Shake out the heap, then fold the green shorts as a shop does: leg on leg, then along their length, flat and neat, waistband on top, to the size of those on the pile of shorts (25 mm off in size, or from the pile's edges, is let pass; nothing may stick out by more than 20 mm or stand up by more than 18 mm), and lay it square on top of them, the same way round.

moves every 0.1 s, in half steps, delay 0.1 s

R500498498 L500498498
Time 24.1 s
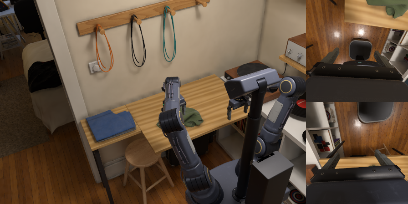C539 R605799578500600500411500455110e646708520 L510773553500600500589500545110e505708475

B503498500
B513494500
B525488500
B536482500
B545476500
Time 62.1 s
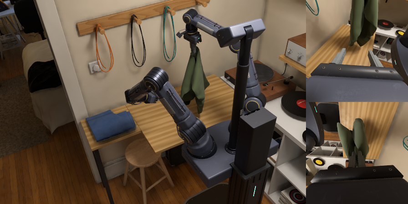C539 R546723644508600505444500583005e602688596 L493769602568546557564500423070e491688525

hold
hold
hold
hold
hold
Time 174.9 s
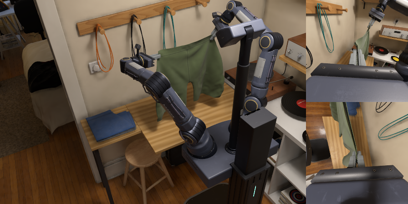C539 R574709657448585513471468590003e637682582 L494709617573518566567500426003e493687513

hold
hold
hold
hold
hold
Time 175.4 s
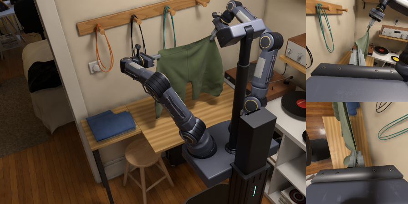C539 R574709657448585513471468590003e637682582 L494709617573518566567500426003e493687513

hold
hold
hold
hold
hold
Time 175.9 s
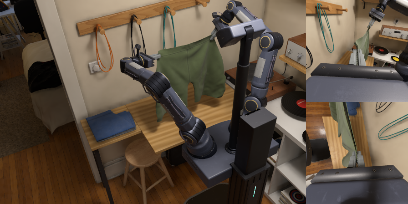C539 R574709657448585513471468590003e637682582 L494709617573518566567500426003e493687513

hold
hold
hold
hold
hold
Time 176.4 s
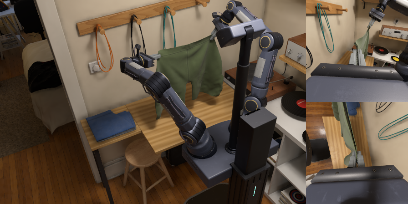C539 R573709657448585513471468590003e637682582 L494709617573518566567500426003e493687513

hold
hold
hold
hold
hold
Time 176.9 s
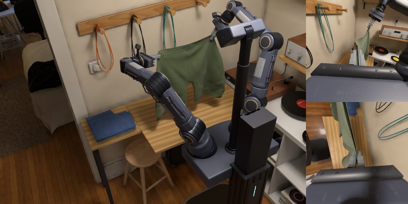C539 R574709657448585513471468590003e637682582 L494709617573518566567500426003e493687513

hold
hold
hold
hold
hold
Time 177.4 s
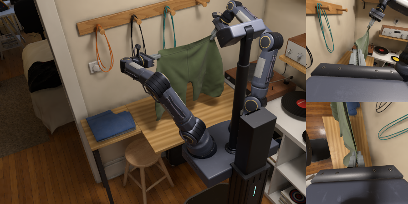C539 R573709657448585513471468590003e637682582 L494709617573518566567500426003e493687513

hold
hold
hold
hold
hold
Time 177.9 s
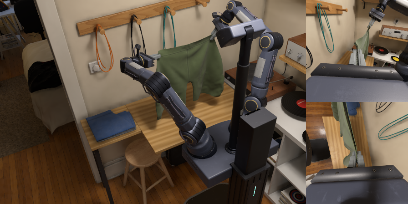C539 R574709657448585513471468590003e637682582 L494709617573518566567500426003e493687513

hold
hold
hold
hold
hold
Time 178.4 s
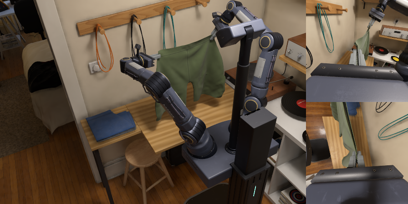C539 R574709657448585513471468590003e637682582 L494709617573518566567500426003e493687513

hold
hold
hold
hold
hold
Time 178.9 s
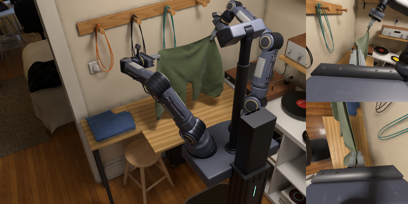C539 R573709657448585513471468590003e637682582 L494709617573518566567500426003e493687513

hold
hold
hold
hold
hold
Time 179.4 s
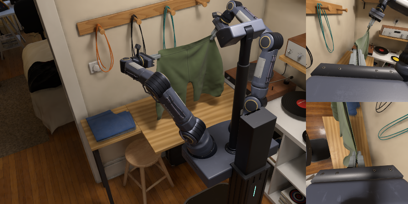C539 R574709657448585513471468590003e637682582 L494709617573518566567500426003e493687513

hold
hold
hold
hold
hold
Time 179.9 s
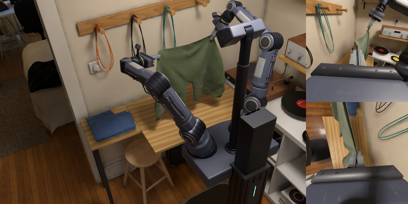C539 R574709657448585513471468590003e637682582 L494709617573518566567500426003e493687513

hold
hold
hold
hold
hold
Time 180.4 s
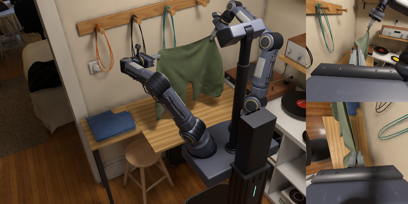C539 R573709657448585513471468590003e637682582 L494709617573518566567500426003e493687513

hold
hold
hold
hold
hold
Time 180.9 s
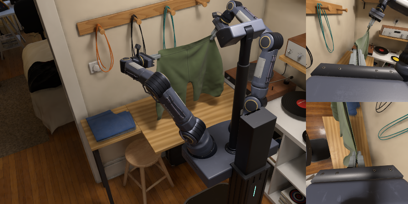C539 R574709657448585513471468590003e637682582 L494709617573518566567500426003e493687513

hold
hold
R502504498e498506500 L502504498e496508500
R502518498e498520500 L502518498e496522500
R502534498e500536500 L500536496e498536500
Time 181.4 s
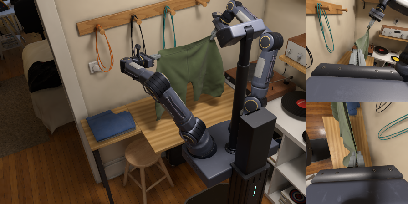C539 R573711657448585513471468590003e637683582 L494711617573518566567500426003e493689513

R502548498e502542500 L500548496e498544502
R502552498e502542498 L500552498e498544502
R504542498e500542500 L500544498e498542502
R504540498e500542502 L500540498e498542500
R502538498e500542502 L502538496e500542500
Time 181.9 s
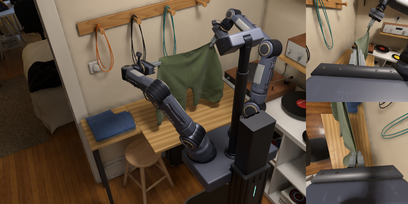C539 R574723657448585513471468590003e638695582 L494723617573518566567500426003e492700513

R502536498e498542502 L500538496e500542500
R502528498e494542502 L500528498e502542500
R502514498e494530502 L500514498e500528500
hold
hold
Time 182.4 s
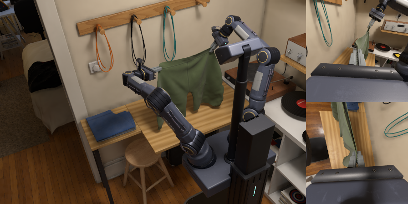C539 R573730657448585513471468590003e637703582 L494730617573518566567500426003e493708513

hold
R502500498
hold
hold
hold
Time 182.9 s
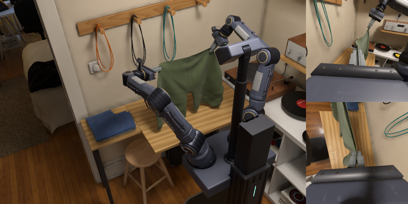C539 R573730657448585513471468590003e637703582 L494730617573518566567500426003e493708513

hold
hold
hold
hold
hold
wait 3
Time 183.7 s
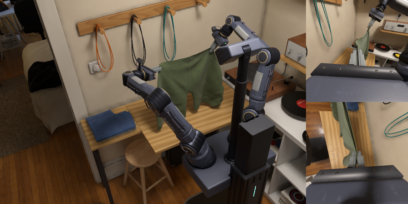C539 R573730657448585513471468590003e637703582 L494730617573518566567500426003e493708513

R502498500 L500498500
R494498514506500502500 L494498514500496500500
R486500530514498502500 L486500530502494502500
R476500548522496502500 L476500550504490506500
R468500562526496504500 L472500564504486508500
R462500574530496504500 L466500574504484508500
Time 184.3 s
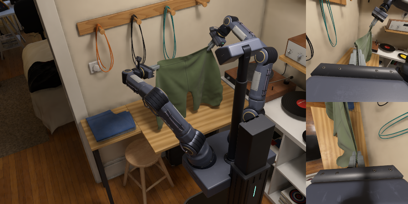C539 R568731667447581523469456584003e633703585 L490731628568519571572504430003e488711518

R460502578534494504500 L464502578504484506500
R460502580534494506500 L462504580504484508500
R460502582532496506500 L460504582504482508500
R456504588528500508500 L456502590502482508500
R450504596522504510500 L452504598502482510500
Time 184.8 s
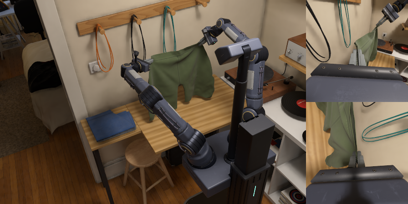C539 R555732692441568544470432567003e623706595 L477732653554522581581512443003e482717533

R450504602518508510500 L450506602500482510500
R452506598518508510500 L452508598500482510500
R462506578518508512500 L462506578502482510500
R474510554518508512500 L474510554502484510500
R496520510 L494518510502494512500
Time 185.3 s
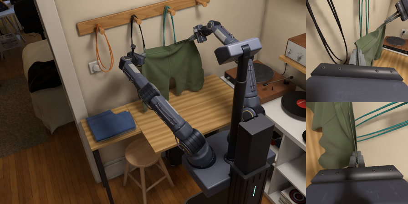C539 R545735713439557556480421558003e612714609 L468735673541526587587519454003e480727552

R516532470502500502500 L512532470500504512500
R532544438496498498500 L528546436500510512500
R538556422494496496500 L538558422500512514500
R538562422492496496500 L538562422500514512500
R536564430492496498500 L534562430500516510500
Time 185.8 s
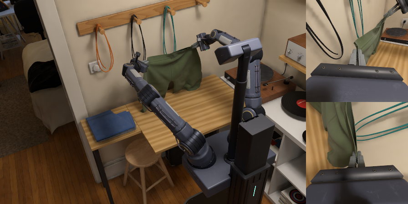C539 R552748698439559553478423560003e624707597 L475748659545530584580529447003e479721538

R532564438490494498500 L530564438498518510500
R530566440490494496500 L530566440498518510500e498494476
R530566442490494496500 L530566440500518510500
R532568440490494496500 L530568440500518510500
R530566442490494498500 L530566442500518508500
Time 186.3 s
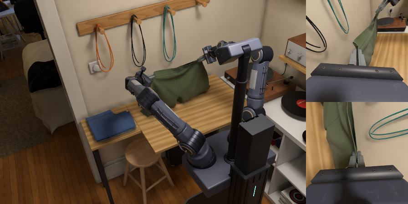C539 R560766683438565545473429565003e634705591 L482766643555535576568535435003e478719530

R530566442492494498500 L530568442500518510500
R530566442492494498500 L530568440502518512500
R530566442492494498500 L530564440502516512500
R530566442492494498500 L528564442504516514500
R530566440492492498500 L528566442504518514500
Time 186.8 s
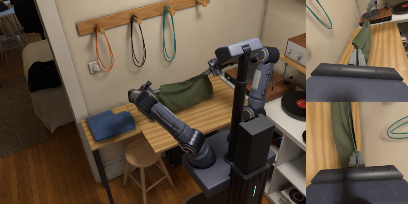C539 R569786666437569536468435568003e639705587 L491786627562540567551544426003e476720525

R530564442490492500500 L528566442504518514500
R530566442490494500500 L530566440504516514500
R530568440492494498500 L530566440504516514500
R530564442494492498500 L528564442504518514500
R530566442494490498500 L528566442504518516500
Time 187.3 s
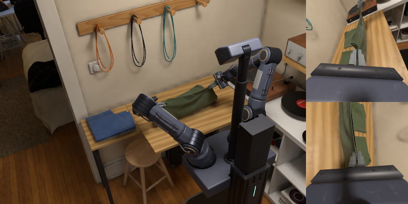C539 R576802652436571528463439571003e642706588 L498802613567545559535552422003e473723522

R530566442496488498500 L530566442506520516500
R530566442500484496500 L530566442508520516500e468532482
R530568440502482496500 L530568440508522518500e454550464
R530568440502482496500 L528568440508522518500e448564452
R530566442502482496500 L526564442508522518500e454566452
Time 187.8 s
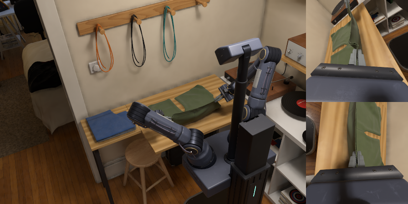C539 R583821637434573518453441565003e644709595 L506821597570552550511561422003e463733515

R528564444502482496500 L526562444510522518500e460566456
R528562444504480496500 L528560444512522518500e468564462
R528560444508478498500 L528558446514522518500e472566462
R526556448510476498500 L526556448514522518500e476564460
R524552452512476498500 L524552452514522518500e480560464
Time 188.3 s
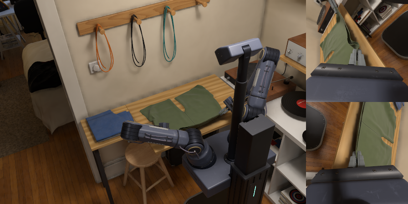C539 R591839621433574510439439550003e649719608 L514839582570558541482570431003e454751503

R522546454510478498500 L522546456514520516500e486552468
R520536464508484498500 L516534464510516512500e494538480
R514526474506488498500 L512526472508512510500e496526482
R508512486504492498500 L506512486504508506500e498516492
L502502494
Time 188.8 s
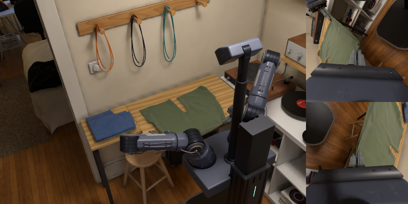C539 R595846614433574506433437539003e654727615 L517846575569561538468573440003e452761497

R502500498
hold
hold
hold
hold
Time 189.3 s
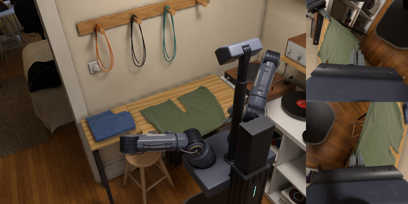C539 R595846614433574506433437539003e654727615 L517846575570561538468573439003e452761497

hold
hold
R502500498500500500523
hold
hold
R500498498
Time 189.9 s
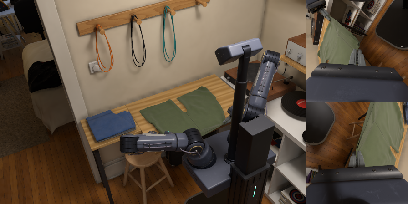C539 R595846614433574506433437539003e654727615 L517846575570561538468573439003e452761497

hold
hold
hold
hold
hold
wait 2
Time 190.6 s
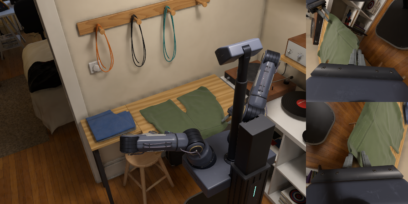C539 R595846614434574506433437539026e654727615 L517846575569561538468573439003e452761497

R518498498
R540494496500500500504
R554486496
R556478498500500500506
R536460508504504492500
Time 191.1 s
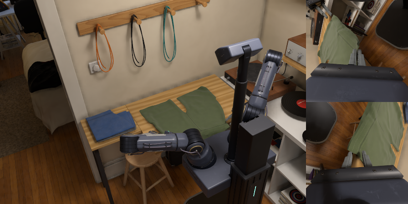C539 R604843614434574506433437539032e655723609 L517846575569561538468573439003e452761497

R512438522508510482500
R490428534510512478500 L500500498
R482426542510512476500
R476438546508516482503
R470454548508522490500
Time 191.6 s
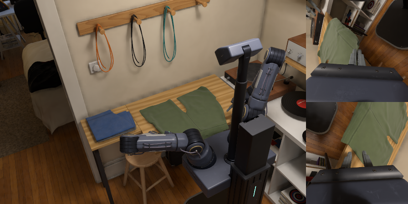C539 R603826623449584519427447542035e647706583 L517846575570561538468573439003e452761497

R458472546506526496500
R444478542504526500500
R430480542504528500500
R418482538504528500500
R410482536504526502503
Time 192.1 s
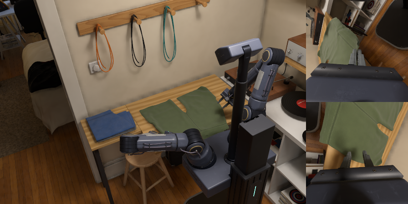C539 R586821635458584534438446556035e642706587 L517846575569561538468573439003e452761497

R408484534504526502500
R406486532504526500504
R408488528504526500500
R412492528506526500500
R416494528506528502500e418514534
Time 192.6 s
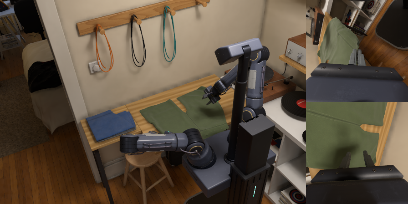C539 R561818644468583546453444568039e625708599 L517846575569561538468573439003e452761497

R422498528506530502500
R428498524506530502500
R430502524506532502500
R430504522506532502500
R432508522508532502500
